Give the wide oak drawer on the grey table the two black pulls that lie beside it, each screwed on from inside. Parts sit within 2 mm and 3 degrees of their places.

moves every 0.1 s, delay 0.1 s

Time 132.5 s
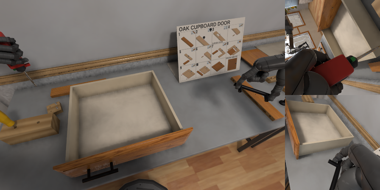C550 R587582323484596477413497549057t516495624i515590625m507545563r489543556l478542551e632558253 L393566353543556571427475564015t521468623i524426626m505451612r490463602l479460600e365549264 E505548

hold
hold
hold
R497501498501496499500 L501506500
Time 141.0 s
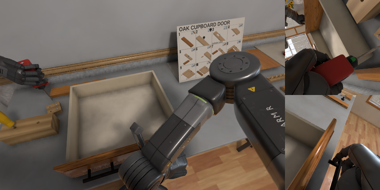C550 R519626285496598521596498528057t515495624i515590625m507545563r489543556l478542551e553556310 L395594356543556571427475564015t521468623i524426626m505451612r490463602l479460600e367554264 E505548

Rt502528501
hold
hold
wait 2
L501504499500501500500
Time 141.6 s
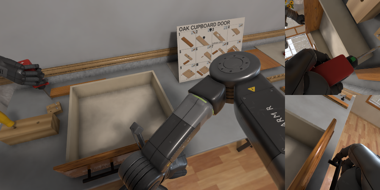C550 R519626285496598521596498528057t516495624i515590625m507545563r489543556l478542551e553556310 L395594356543556571427476564015t521468623i524426626m505451612r490463602l479460600e367554264 E505548

L501509499
L501511499
L501508499501500500500
L501506499
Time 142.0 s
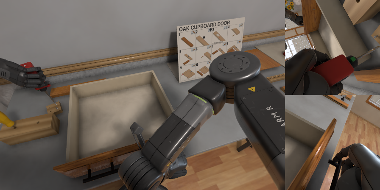C550 R519626285496598521596498528057t516495624i515590625m507545563r489543556l478542551e553556310 L395598356544556571427476564015t521468623i524426626m505451612r490463602l479460600e367555265 E505548

L501505499
L501504499
L501504499
L501504499
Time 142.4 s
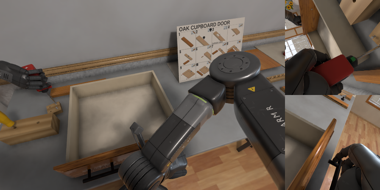C550 R519626285496598521596498528057t516495624i515590625m507545563r489543556l478542551e553556310 L395600357544555571427475564015t521468623i524426626m505451612r490463602l478460600e367555265 E505548

hold
hold
L500500500
L500494499
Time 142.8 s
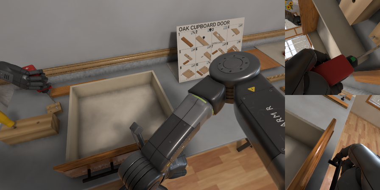C550 R519626285496598521596498528057t516495624i515590625m507545563r489543556l478542551e553556310 L395600357544555571427475564015t521468623i524426626m505451612r490463602l478460600e367555265 E505548

L501486499
Rt500528501 L501478499
L502473499
L502473499
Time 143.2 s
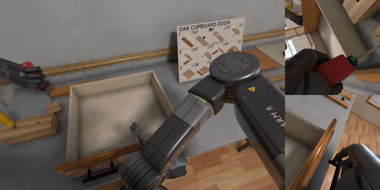C550 R519626285496598521596498528057t516495624i515590625m507545563r489543556l478542551e553556310 L395595356544555571427475564015t521468623i524426626m505451612r490463602l479460600e367554264 E505548

L502474499
L501482499
hold
hold
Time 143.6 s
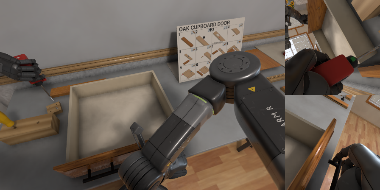C550 R519626285496598521596498528057t516495624i515590625m507545563r489543556l478542551e553556310 L395588357544555571427475564015t521468623i524426626m505451612r490463602l479460600e367553264 E505548

hold
L503488499498500500500
L507476499496500501500
L520463499492499501500
L534460499487499501500e506488516
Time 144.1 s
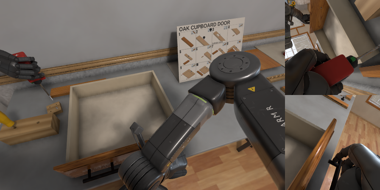C550 R519626285496598521596498528057t516495624i515590625m507545563r489543556l478542551e553556310 L396583357544557569427477565015t521468623i524426626m505451612r490463602l479460600e367552266 E505548

L549465499483498501500
L558474500481498501500
L563487499479498501500
L564496499479497501500
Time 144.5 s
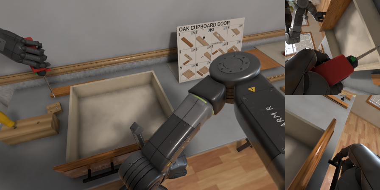C550 R519626285496598521596498528057t516495624i515590625m507545563r489543556l478542551e553556310 L414573356541571557426490566015t521468623i524426626m505451612r490463602l479460600e371549275 E505548

L563507499478496501500
L560515499479495501500
L556523499479494500500
L554529499479493501500e520504526
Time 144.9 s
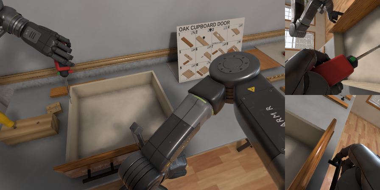C550 R519626285496598521596498528057t516495624i515590625m507545563r489543556l478542551e553556310 L433576356538584539423505564015t521468623i524426626m505451612r490463602l479460600e376548284 E505548

L550534499480493501500
L549536499480492502500
L547538498480492502500
L546538498480492502500
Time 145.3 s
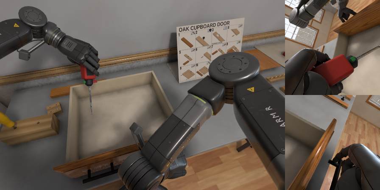C550 R519627285496598521596498528057t516495624i515590625m507545563r489543556l478542551e552556310 L455591355534593516417521551015t521468623i524426626m505451612r490463602l479460600e387553296 E505548

L546538498481492502500
L547535498481491502500
L548532497481491502500
L549530497480492502500
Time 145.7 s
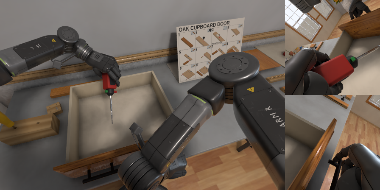C550 R519627285496598521596498528057t516495624i515590625m507545563r489543556l478542551e552556310 L472606354531595495411530535015t521468623i524426626m505451612r490463602l479460600e398559305 E505548

L550529496480492501500
L551528496480492501500
L551528494480492502500
L551530492481493502500
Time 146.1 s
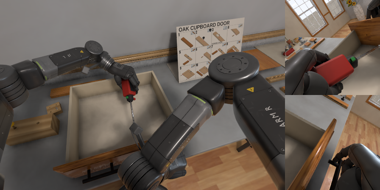C550 R519627285496598521596498528057t516495624i515590625m507545563r489543556l478542551e552556310 L490617352531591473408536517015t521468623i524426626m505451612r490463602l479460600e413567312 E505548

L549532489482493501500
L543534487484493501500
L531531487488495501500
L519524489493497500500
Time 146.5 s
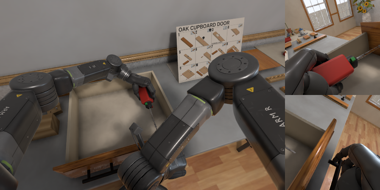C550 R519627285496598521596498528057t516495624i515590625m507545563r489543556l478542551e552556310 L507630347532583455407536500015t521468623i524426626m505451612r490463602l479460600e427577314 E505548

L509513493
L503504496
hold
hold
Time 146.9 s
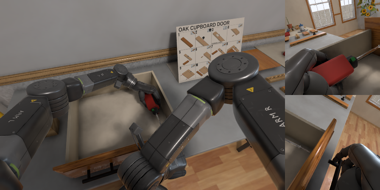C550 R519627285496598521596498528057t516495624i515590625m507545563r489543556l478542551e552556310 L511635345533581452407536497015t521468623i524426626m505451612r490463602l479460600e429579313 E505548

hold
hold
hold
hold
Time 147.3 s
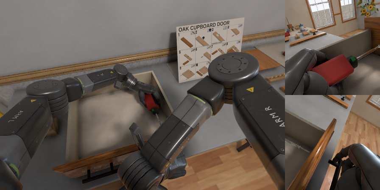C550 R519627285496598521596498528057t516495624i515590625m507545563r489543556l478542551e552556310 L510635345533581452407536497015t521468623i524426626m505451612r490463602l479460600e429579313 E505548

hold
hold
R499499502e503504500 L502498496
R498500505e506507500 L502498493e495497501
R498500505e506506500 L502498493
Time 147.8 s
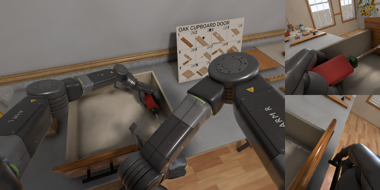C550 R519626285496598521596498528057t516495624i515590625m507545563r489543556l478542551e552557310 L511635345533581452407536497015t521468623i524426626m505451612r490463602l479460600e429579313 E505548

hold
hold
hold
hold
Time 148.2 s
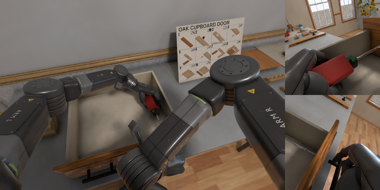C550 R518627286496598521596498528057t516495624i515590625m507545563r489543556l478542551e553558310 L511635343533581452407536497015t521468623i524426626m505451612r490463602l479460600e428578313 E505548

Re502504500
R500499500e504507500 L501498499499499501500
Re504507500
hold
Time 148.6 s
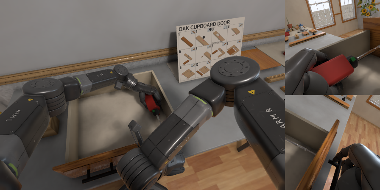C550 R518626287496598521596498528057t516495624i515590625m507545563r489543556l478542551e554560309 L511634343533581452407536496015t521468623i524426626m505451612r490463602l479460600e427578313 E505548

hold
L500498498
L500499497
hold
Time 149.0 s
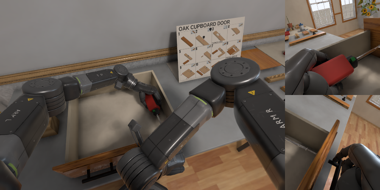C550 R518626287496598521596498528057t516495624i515590625m507545563r489543556l478542551e554560309 L511634343533581452407536496015t521468623i524426626m505451612r490463602l479460600e427578313 E505548

hold
L501498499501500499500
hold
hold
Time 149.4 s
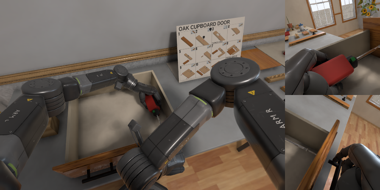C550 R518626287496598521596498528057t516495624i515590625m507545563r489543556l478542551e554560309 L511635343534581452407536496015t521468623i524426626m505451612r490463602l479460600e427578313 E505548

Rt499528501
R500498500
L500497498500501501500
R500499501
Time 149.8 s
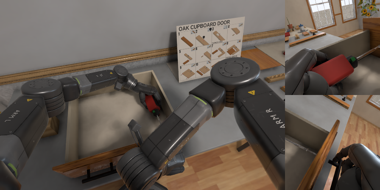C550 R518626287496598521596498528057t514495624i515590625m507545563r489543556l478542551e554559309 L511635342534581452407536497015t521468623i524426626m505451612r490463602l479460600e427578313 E505548

L501497497
hold
hold
hold
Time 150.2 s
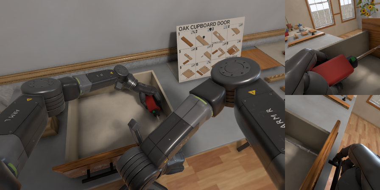C550 R518626287496598521596498528057t514495624i515590625m507545563r489543556l478542551e554559309 L511634342533581452407536497015t521468623i524426626m505451612r490463602l479460600e427578313 E505548

Rt502528501 L502498495
R500498500 L503498491
L503498489
R500498500501499500500 L503498490
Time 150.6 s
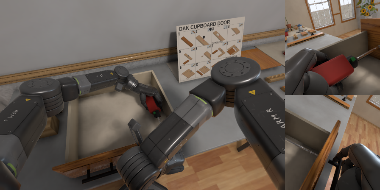C550 R518626287496598521596498528057t515495624i515590625m507545563r489543556l478542551e554559309 L512634340533581452407536497015t521468623i524426626m505451612r490463602l479460600e425578313 E505548

R500499500 L503498491
L503498491
R500499500 L502498492
R500498500 L502499492
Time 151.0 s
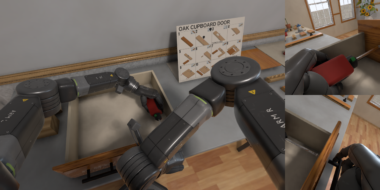C550 R517626288496597522596498529057t515495624i515590625m507545563r489543556l478542551e554559309 L513634337533581452407536497015t521468623i524426626m505451612r490463602l479460600e423578312 E505548

R500498501
L501498496
hold
hold
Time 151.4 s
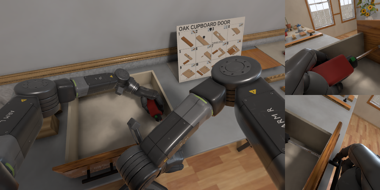C550 R517626288496598522596498529057t515495624i514590625m507545563r489543556l478542551e554559309 L513634336533581452407536497015t521468623i524426626m505451612r490463602l478460600e423578312 E505548

hold
hold
hold
L502499496
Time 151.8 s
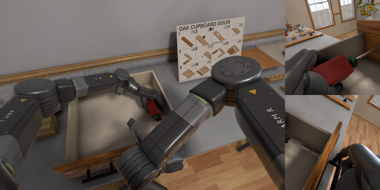C550 R517626288496597522596498529057t515495624i514590625m507545563r489543556l478542551e554559309 L513634336533581452407536496015t521468623i524426626m505451612r490463602l478460600e423578312 E505548

L502499495
hold
R501499499
hold
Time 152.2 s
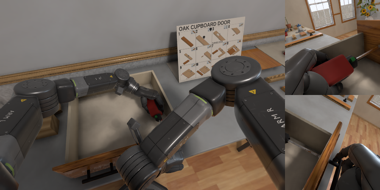C550 R517626288496597522596498529057t515495624i514590625m507545563r489543556l478542551e554559309 L513634336533581452407536496015t521468623i524426626m505451612r490463602l478460600e423578312 E505548

hold
hold
hold
hold
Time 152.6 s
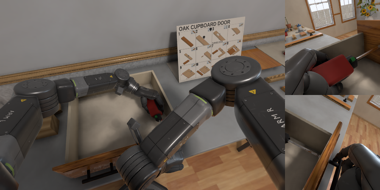C550 R517626288496597522596498529057t515495624i514590625m507545563r489543556l478542551e554559309 L513634336533581452407536496015t521468623i524426626m505451612r490463602l478460600e423578312 E505548

hold
R501499499
hold
hold
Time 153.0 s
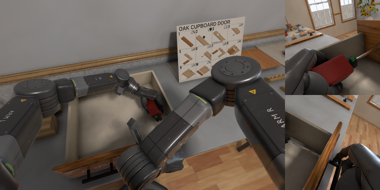C550 R517626288496597522596498529057t515495624i514590625m507545563r489543556l478542551e554559309 L513634336533581452407536496015t521468623i524426626m505451612r490463602l478460600e423578312 E505548

hold
hold
hold
hold
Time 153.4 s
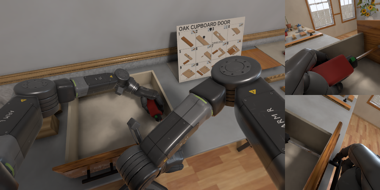C550 R517626288496597522596498529057t515495624i514590625m507545563r489543556l478542551e554559309 L513634336533581452407536496015t521468623i524426626m505451612r490463602l478460600e423578312 E505548

R501498499
Rt502528501
hold
R501499499
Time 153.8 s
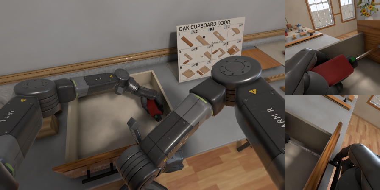C550 R517626288496598522596498529057t516495624i514590625m507545563r489543556l478542551e554559309 L513634336533581452407536496015t521468623i524426626m505451612r490463602l478460600e423578312 E505548

hold
hold
hold
hold
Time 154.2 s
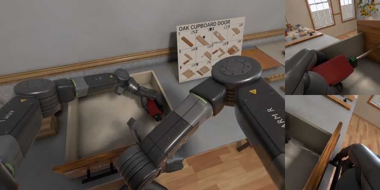C550 R517626288496597522596498529057t516495624i514590625m507545563r489543556l478542551e554559309 L513634336533581452407536496015t521468623i524426626m505451612r490463602l478460600e423578312 E505548

hold
hold
hold
hold
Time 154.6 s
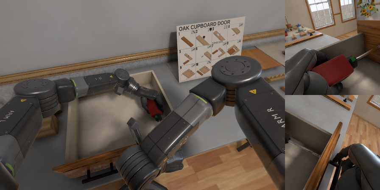C550 R517626288496597522596498529057t516495624i514590625m507545563r489543556l478542551e554559309 L513634336533581452407536496015t521468623i524426626m505451612r490463602l478460600e423578312 E505548

L503498494
R501499499
hold
hold
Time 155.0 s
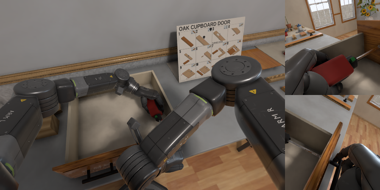C550 R517626288496598522596498529057t516495624i514590625m507545563r489543556l478542551e554559309 L513634336533581452407536496015t521468623i524426626m505451612r490463602l478460600e423578312 E505548

hold
hold
hold
hold
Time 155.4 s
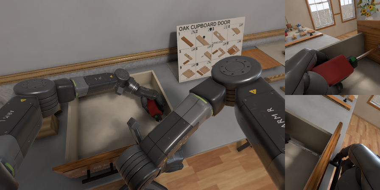C550 R517626288496597522596498529057t516495624i514590625m507545563r489543556l478542551e554559309 L513634336533581452407536496015t521468623i524426626m505451612r490463602l478460600e423578312 E505548

R501499499
hold
hold
Rt500528501
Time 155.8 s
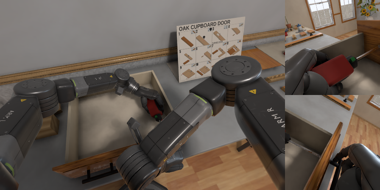C550 R517626288496597522596498529057t516495624i514590625m507545563r489543556l478542551e554559309 L513634336533581452407536496015t521468623i524426626m505451612r490463602l478460600e423578312 E505548

hold
hold
hold
hold
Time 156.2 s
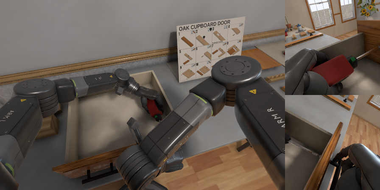C550 R517626288496597522596498529057t516495624i514590625m507545563r489543556l478542551e554559309 L513634336533581452407536496015t521468623i524426626m505451612r490463602l478460600e423578312 E505548

R501499499
hold
hold
L502499494
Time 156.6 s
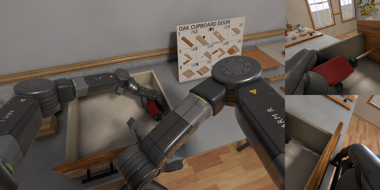C550 R517626288496597522596498529057t516495624i514590625m507545563r489543556l478542551e554559309 L513634336533581452407536496015t521468623i524426626m505451612r490463602l478460600e423578312 E505548

hold
hold
hold
R501499499
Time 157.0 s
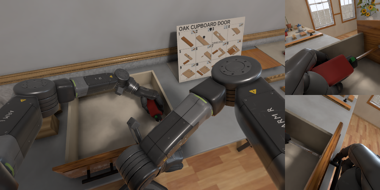C550 R517626289496597522596498529057t516495624i514590625m507545563r489543556l478542551e554559309 L513634336533581452407536496015t521468623i524426626m505451612r490463602l478460600e423578312 E505548

hold
hold
hold
hold
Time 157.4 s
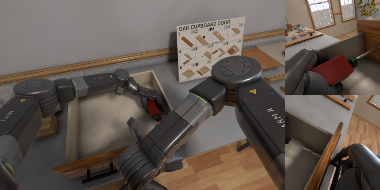C550 R517626289496597522596498529057t516495624i514590625m507545563r489543556l478542551e554559309 L513634336533581452407536496015t521468623i524426626m505451612r490463602l478460600e423578312 E505548

L503498493
R501499499t499528501i503473498
hold
hold
